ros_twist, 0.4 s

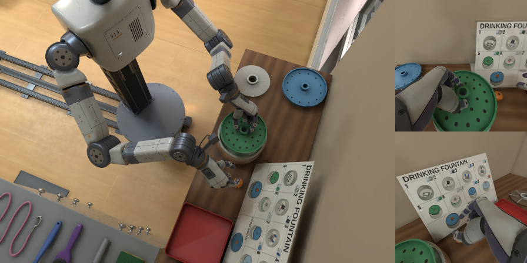R 724 -91 172, 32 59 -75, 88 -47 0, 19, tips 16 23 124, 15 70 126, 6 43 74, -10 40 66, -22 39 60. L 642 62 151, 36 -46 -81, -79 -61 0, 16, tips 15 -24 124, 16 -66 126, 7 -45 63, -11 -43 56, -22 -42 51. Base. Camera 800 -304 1177, -26 22 -94, 73 69 -4

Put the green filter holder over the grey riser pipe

right_twist: {linear: {x: 0.000, y: 0.000, z: 0.000}, angular: {x: 0.00, y: 0.00, z: 0.00}}
right_gripper: {position: 0.018}
right_thumb: {thumb_x: 0.000, thumb_y: 0.000, thumb_z: 0.000}
right_index: {index_x: 0.000, index_y: 0.000, index_z: 0.000}
right_middle: {middle_x: 0.000, middle_y: 0.000, middle_z: 0.000}
right_ring: {ring_x: 0.000, ring_y: 0.000, ring_z: 0.000}
right_little: {little_x: 0.000, little_y: 0.000, little_z: 0.000}
left_twist: {linear: {x: -0.002, y: 0.000, z: -0.077}, angular: {x: 0.00, y: 0.00, z: 0.00}}
left_gripper: {position: 0.001}
left_thumb: {thumb_x: 0.000, thumb_y: 0.000, thumb_z: 0.000}
left_index: {index_x: 0.000, index_y: 0.000, index_z: 0.000}
left_middle: {middle_x: 0.000, middle_y: 0.000, middle_z: 0.000}
left_ring: {ring_x: 0.000, ring_y: 0.000, ring_z: 0.000}
left_little: {little_x: 0.000, little_y: 0.000, little_z: 0.000}
cmd_vel: {linear: {x: 0.000, y: 0.000}, angular: {z: 0.000}}
